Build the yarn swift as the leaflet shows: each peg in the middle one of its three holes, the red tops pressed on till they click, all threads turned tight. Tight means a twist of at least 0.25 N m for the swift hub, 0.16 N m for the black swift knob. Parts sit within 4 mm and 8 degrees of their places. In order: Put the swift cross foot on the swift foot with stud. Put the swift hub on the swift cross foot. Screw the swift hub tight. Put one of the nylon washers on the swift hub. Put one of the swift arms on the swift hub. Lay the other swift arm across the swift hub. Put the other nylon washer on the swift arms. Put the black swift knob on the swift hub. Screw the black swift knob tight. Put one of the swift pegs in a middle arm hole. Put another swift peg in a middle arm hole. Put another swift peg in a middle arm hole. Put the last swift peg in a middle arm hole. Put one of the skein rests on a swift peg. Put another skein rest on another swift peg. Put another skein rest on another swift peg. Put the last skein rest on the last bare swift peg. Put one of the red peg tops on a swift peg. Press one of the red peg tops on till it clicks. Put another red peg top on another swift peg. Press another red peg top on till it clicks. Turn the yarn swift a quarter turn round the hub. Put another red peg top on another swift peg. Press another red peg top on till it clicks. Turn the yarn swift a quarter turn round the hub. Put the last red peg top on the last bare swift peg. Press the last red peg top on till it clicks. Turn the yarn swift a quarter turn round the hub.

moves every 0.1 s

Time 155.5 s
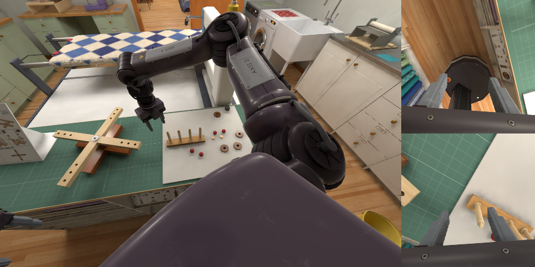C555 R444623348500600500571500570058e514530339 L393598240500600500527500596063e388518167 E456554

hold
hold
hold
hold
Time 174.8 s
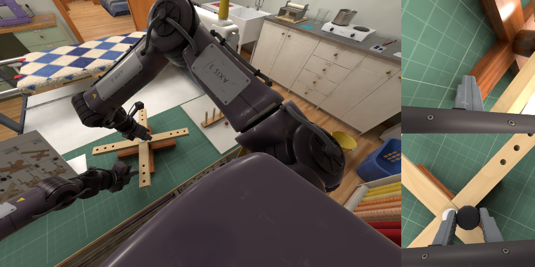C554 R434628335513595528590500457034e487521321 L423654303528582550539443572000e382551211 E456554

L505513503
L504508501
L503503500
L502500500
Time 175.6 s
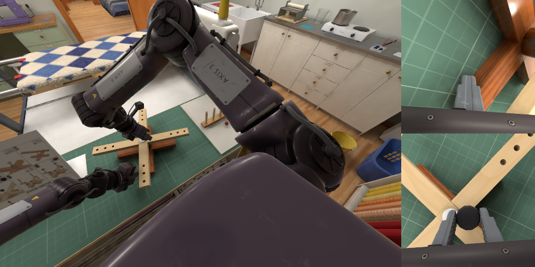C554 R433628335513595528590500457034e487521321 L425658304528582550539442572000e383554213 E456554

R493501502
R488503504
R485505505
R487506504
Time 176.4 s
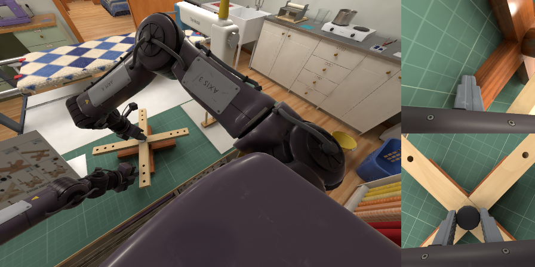C554 R426631337514595528590500457034e481526317 L425658304528582550539442572000e383554213 E456554

Re497506500
hold
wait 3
R501500500
R501502500
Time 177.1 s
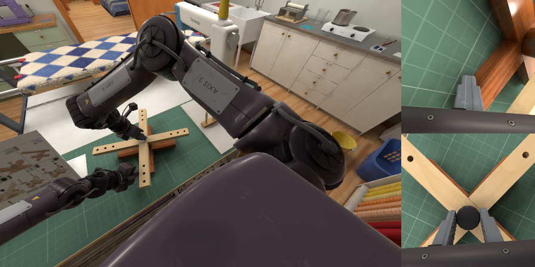C554 R425632337514595528590500457034e481527317 L425658304528582550539442572000e383555213 E456554

R502503499
R502502500
R501501500
hold
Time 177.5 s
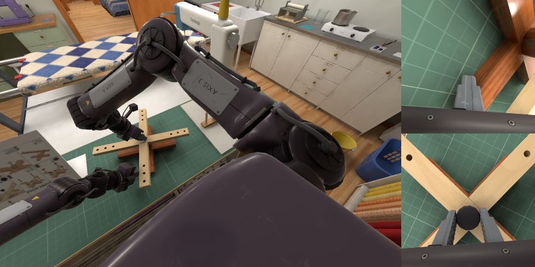C554 R425632337514595528590500457034e481528317 L425658304528582550539442572000e383555213 E456554

hold
R502502500500519500500
R503502499500539500500
R503501499500546500500
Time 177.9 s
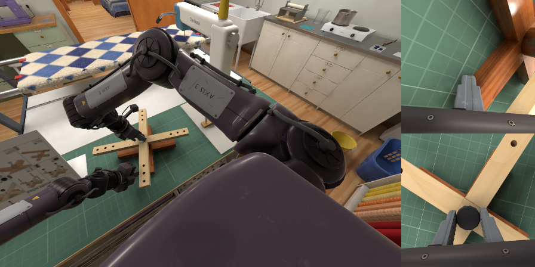C554 R425632337521595523574500433034e477533315 L424658304528582550539442572000e383555213 E456554

R502500499500543500500
R502500499500526500500
R502500499500509500500
hold
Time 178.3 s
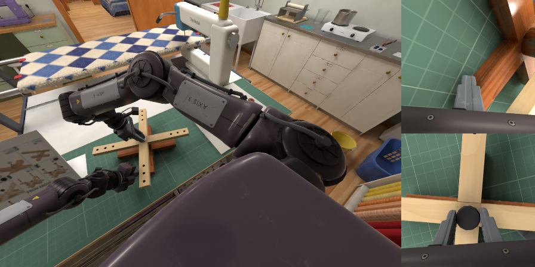C554 R426632337528595513542500409034e474539312 L425658304528582550539442572000e383555213 E456554

hold
R502500500500500500514
hold
hold
hold
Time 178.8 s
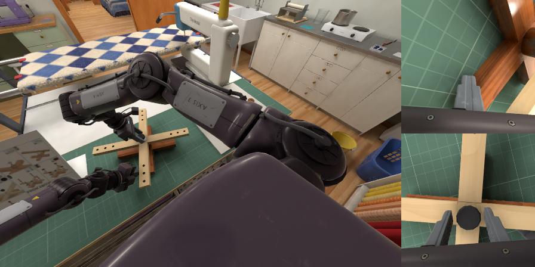C554 R425633337529595513541500409048e474539311 L425658304528582550539442572000e383555213 E456554

hold
hold
R504499500498493504500
R504499501494481510500
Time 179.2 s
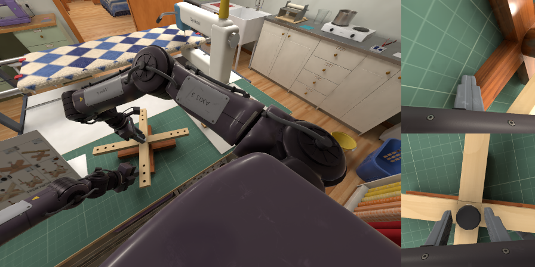C554 R426633337524596513549499413048e476538314 L425658304528582550539442572000e384555213 E456554

R503499501490472515500e541485541 L502499500500500501500
R501499498487468516500e541495537
R499498497488472513500 L501500500
R499499498493484507500
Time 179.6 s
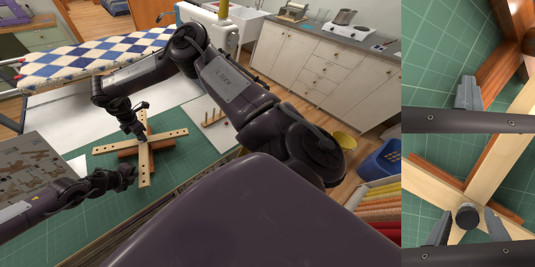C555 R425632337500600501580500441048e493533329 L424658303527582550540443572000e382554213 E456554

hold
hold
R501499499
hold
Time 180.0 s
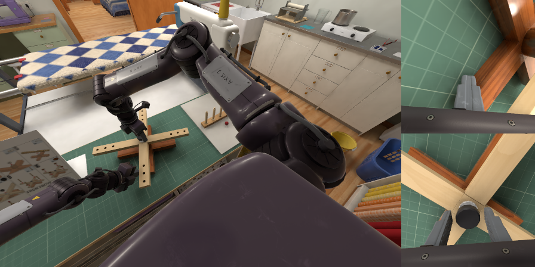C554 R425632336500600500581500442048e494533330 L425658304528582550540443572000e383555213 E456554

hold
hold
R501499499
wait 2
R502499499500500500460
R502499499500500500460
R501499500500500500460
hold
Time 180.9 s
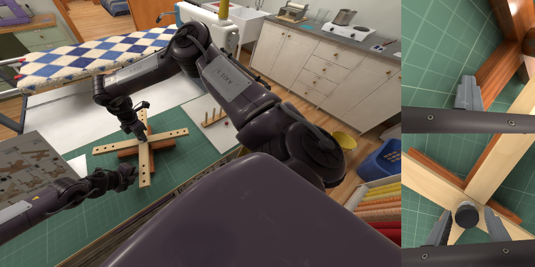C554 R425632336500600500581500442048e494532330 L425658304528582550540443572000e383555213 E456554

hold
R502500499500500500464
R502500498500502500500
R502501498500519500500
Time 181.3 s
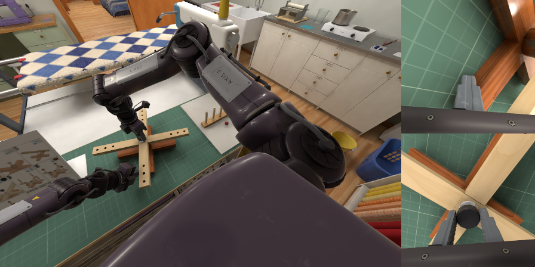C554 R425632336500600500581500441034e494533330 L425658304528582550540443572000e383555213 E456554

R502502498500541500500
R502502498500554500500
R502502499500557500500
R502502499500557500500e499512501
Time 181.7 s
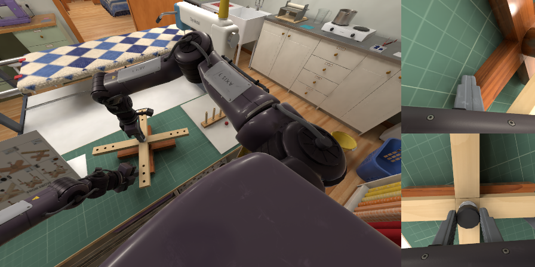C554 R425632336500600500521500402034e495538332 L425658304527582550540443572000e383555213 E456554

R502502499500557500500e497507499
R501502499500557500500e496504498
R501502499500557500500e498502499
R502502499500557500500e498502499
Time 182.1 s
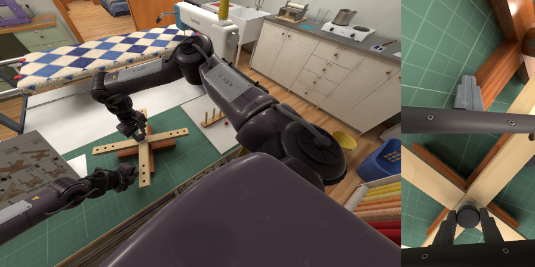C554 R425632337500600500440500420034e495539333 L424658304527582550540443572000e383555213 E456554

R502502499500557500500e498502499
R502502499500558500500
R502502499500558500500e496503498
R502502499500557500500e495500497
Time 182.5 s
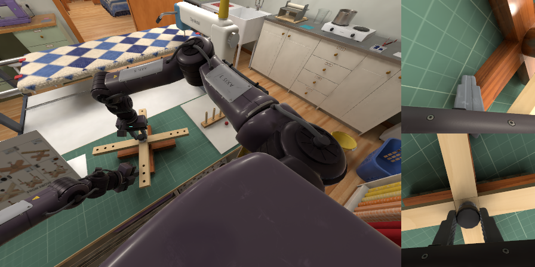C554 R425632336500600500400500494034e496539333 L425658304528582550540443572000e383555213 E456554

R502502499500557500500e495502497
R502502499500557500500e495502497
R502502499500557500500
R502502499500557500500e496504498
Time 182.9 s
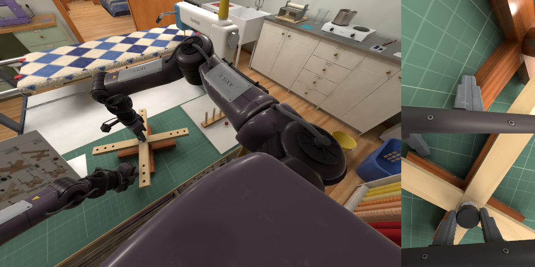C554 R425632336500600500430500571034e496540333 L425658304528582550540443572000e383555213 E456554

R503502499500557500500e497499498
R503502499500557500500e498502499
R503502499500557500500e496504498
R503502499500557500500e495501497
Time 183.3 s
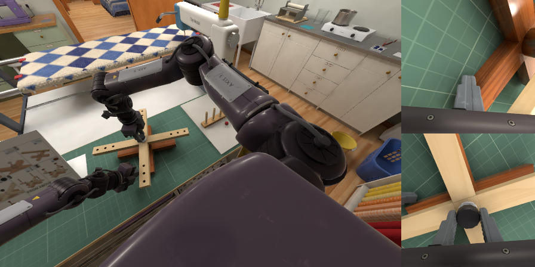C554 R425632336500600500508500600034e496539333 L425658304528582550540443572000e383555213 E456554

R503502499500557500500e496504498
R503501499500557500500
R503500499500556500500e500512501
R503500499500539500500
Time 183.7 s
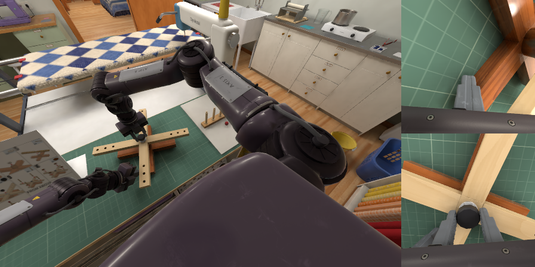C554 R425632336500600500580500560034e496541333 L425658304528582550540443572000e383554213 E456554

hold
R502500498500503500500
hold
R502500498500500500514
hold
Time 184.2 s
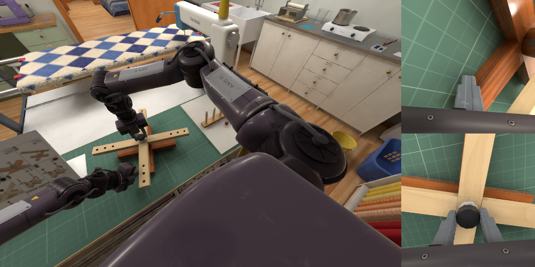C554 R425632336500600500587500549034e496542333 L425658304528582550540443572000e383554213 E456554

hold
hold
hold
hold
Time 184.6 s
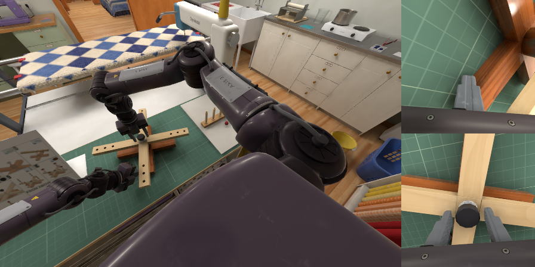C554 R425632336500600500587500549048e496542333 L425658304527582550540443572000e383554213 E456554

R501499500500499500500
R501499500500481500500
R501499499500458500500
R501499499500446500500e494487495
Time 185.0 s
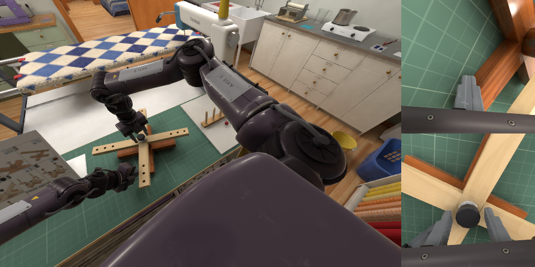C554 R425632336500600500560500580048e496541333 L425658304528582550540443572000e383554213 E456554

R502499499500443500500
R502499499500443500500
R501500499500442500500
R501499500500442500500e492486492
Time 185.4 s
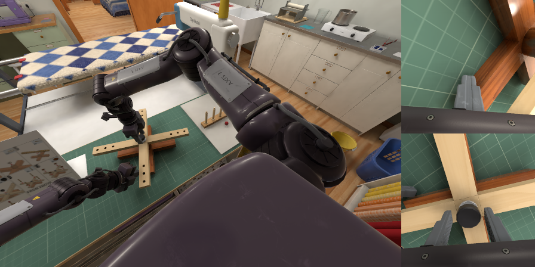C554 R425633336500600500477500597048e495535331 L425658304528582550540443572000e383555213 E456554

R501499499500443500500
R501499499500443500500
R501499499500443500500e497498497
R502499499500443500500e498502499
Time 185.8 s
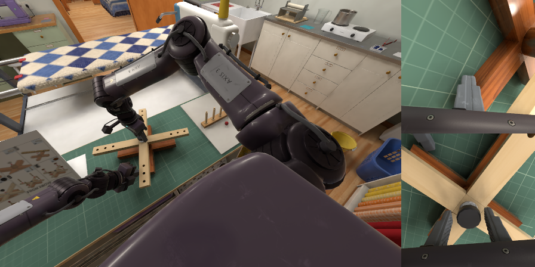C554 R425633336500600500411500545048e493530329 L425658304528582550540443572000e383555213 E456554

R502499500500443500500e498502499
R501499500500443500500e498502499
R501499499500443500500e497503499
R501500499500443500500e498502499
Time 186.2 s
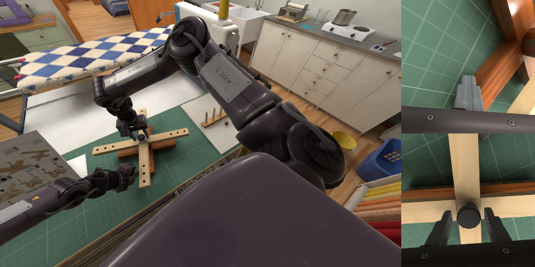C554 R425633336500600500408500461048e493530329 L425658304528582550540443572000e383555213 E456554

R501500499500442500500e497501498
R501499499500442500500e497501498
R501499499500443500500e498502499
R501499500500443500500e498502499
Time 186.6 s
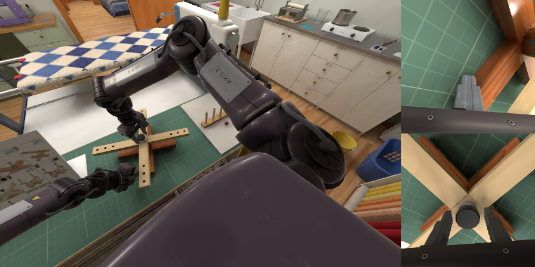C554 R425633336500600500471501404048e493530329 L425658304528582550540443572000e383555213 E456554

R501499500499443500500e497501498
R501499499499443500500e497501498
R502499499500443500500e498505500
R502500500500443500500e498503499
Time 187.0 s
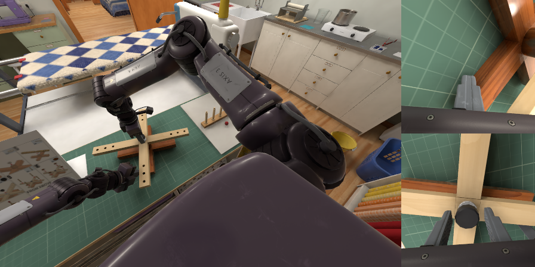C554 R425633336500600500554500416048e493530329 L425658304528582550540443572000e383555213 E456554

R501500500500444500500e497501498
R501499499500462500500
R502499499500485500500
hold
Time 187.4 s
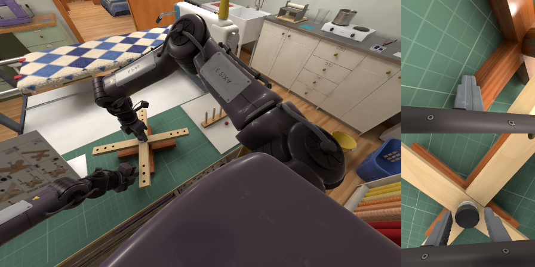C554 R425633336500600500586500449048e493529329 L425658304528582550540443572000e383555213 E456554

hold
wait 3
R500500499
hold
hold
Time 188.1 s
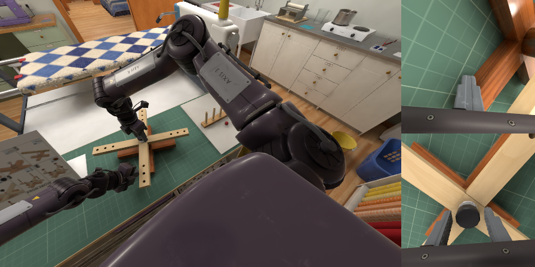C554 R425633336500600500586500448048e493529329 L425658304528582550540443572000e383555213 E456554

hold
R502499500500500500460
R502499500500500500460
R501499499500500500460
hold
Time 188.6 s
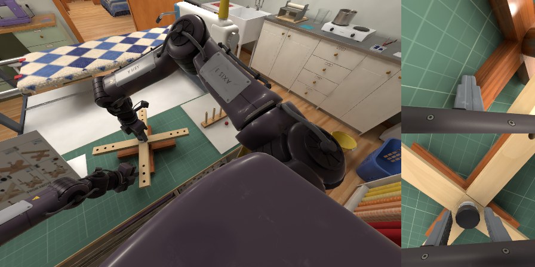C554 R425633336501600500586500448046e493529329 L425658304528582550540443572000e383555213 E456554

R501499499500500500460
R502500499500500500490
R502500499500509500490
R502501499500531500490
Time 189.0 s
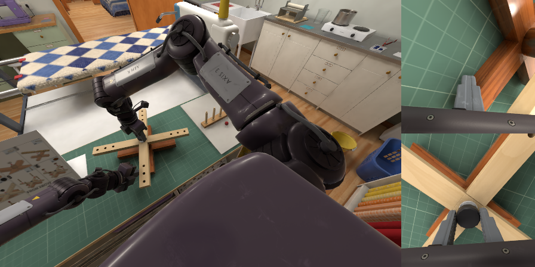C554 R425633336501600500579500439034e493531329 L425658304528582550540443572000e383555213 E456554

R502501499500549500500
R502502499500556500500
R502502499500558500500
R502502499501558500500
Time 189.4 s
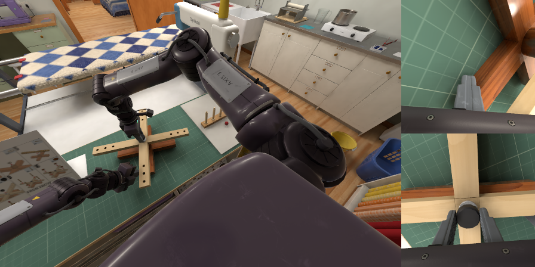C554 R425633336500600500518500402034e495536331 L425658304528582550540443572000e383555213 E456554

R502502499501557500500
R502502499500557500500e498510500
R502502499500557500500e498503499
R502502499501557500500e498502499
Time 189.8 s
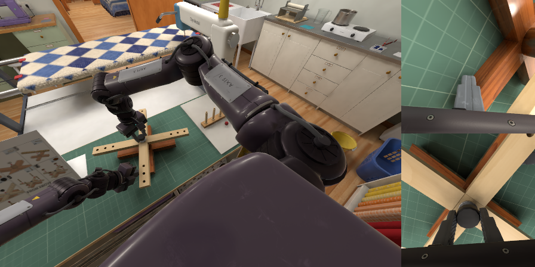C554 R425633336500600500437500422034e495539332 L425658304528582550540443572000e383555213 E456554

R502502499500558500500e495502497
R502502499500558500500
R502502499500557500500e496504498
R502502499500557500500e495500497
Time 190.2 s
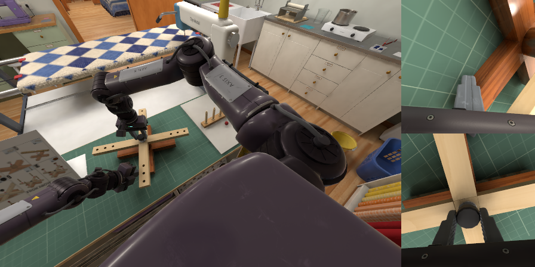C554 R425633337500600500400500498034e496540333 L424658304527582550540443572000e383554213 E456554

R501502499500557500500e495501497
R501502499500557500500e496504498
R501502499500557500500e496504498
R501502499500557500500e495502497
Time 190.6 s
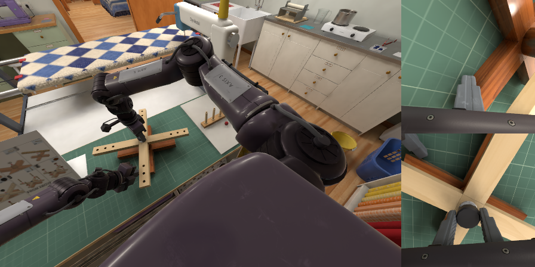C554 R425633337500600500433500574034e495540333 L424658304527582550540443572000e383555213 E456554

R501502499500557500500e497500498
R501502499500558500500
R501502499500558500500e496504498
R501502499500557500500e497499498
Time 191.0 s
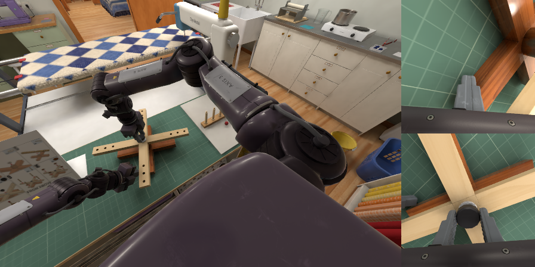C554 R425633336500600500514500599034e495540333 L424658304527582550540443572000e383555213 E456554

R501501499500557500500e497500498
R501500499500557500500
R501500499500548500500
R501500499500526500500
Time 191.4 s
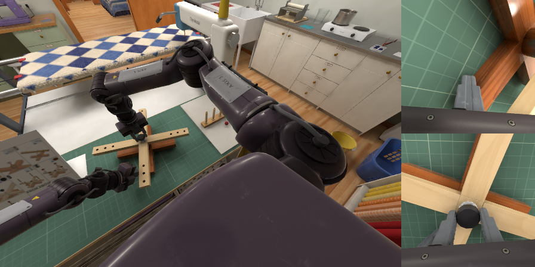C554 R425633336500600500581499559034e496542333 L425658304528582550540443572000e383554213 E456554

R501500499500508500500
hold
hold
R501500499500500500514
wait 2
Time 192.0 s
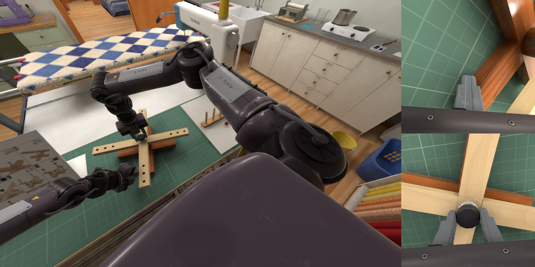C554 R425633336500600500585500553034e496542333 L424658304527582550540443572000e383554213 E456554

hold
hold
hold
R502498500500491500500
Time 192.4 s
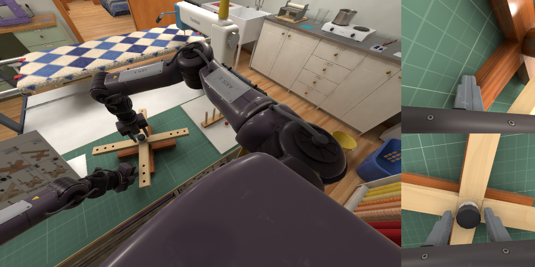C554 R425633336501600500584499554048e496542333 L425658304528582550540443572000e383554213 E456554

R502498500500469500500
R501499499500450500500e494488495
R501500499500443500500
R501499499500443500500
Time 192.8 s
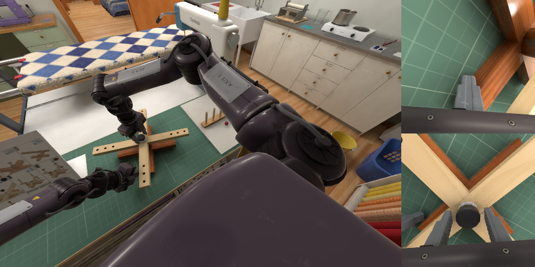C554 R425633336501600500526500597048e495538332 L425658304528582550540443572000e383555213 E456554

R501499499500443500500e496488495
R501499499500443500500
R501499500500443500500e493486492
R502499499500443500500e495490494
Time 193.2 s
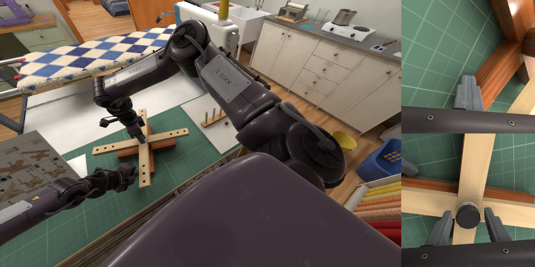C554 R425633336500600500442500582048e493532330 L425658304528582550540443572000e383554213 E456554

R501499499500443500500
R501500500500443500500e497501498
R501499500500443500500e498504500
R502500499500443500500e498504500
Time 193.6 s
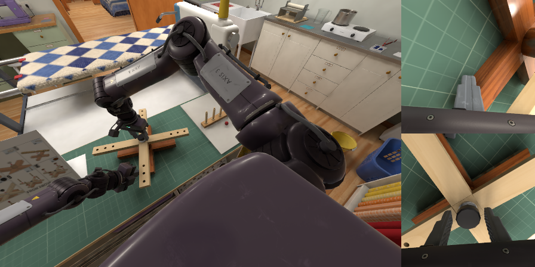C554 R425633336500600500400500509048e493530329 L425658304528582550540443572000e383555213 E456554

R501499499500443500500e499503500
R502499499500443500500e496502498
R501499499500443500500e497501498
R501499499500442500500e497504499
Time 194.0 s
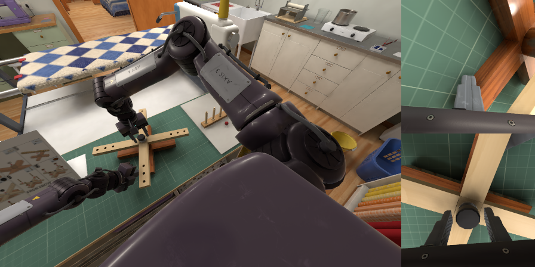C554 R425633336500600500429500429048e493530329 L425658304528582550540443572000e383555213 E456554

R501499500500443500500e497503499
R501499500500443500500e498502499
R501499499500443500500e497501498
R502499499500443500500e496502498
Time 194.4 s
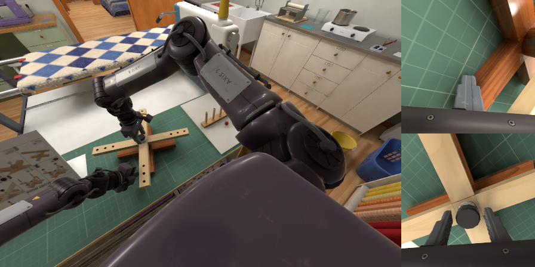C554 R425633336500600500508500400048e493530329 L425658304528582550540443572000e383555213 E456554

R502499499500443500500e496502498
R501500499500442500500e497504499
R501499499500442500500e496502498
R502499500500452500500
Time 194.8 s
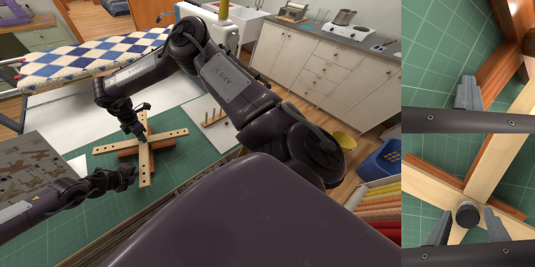C554 R425633336500600500581500441048e493530329 L425658304527582550540443572000e383555213 E456554

R501499500500474500500
hold
hold
R502500499
R502500499500500500460
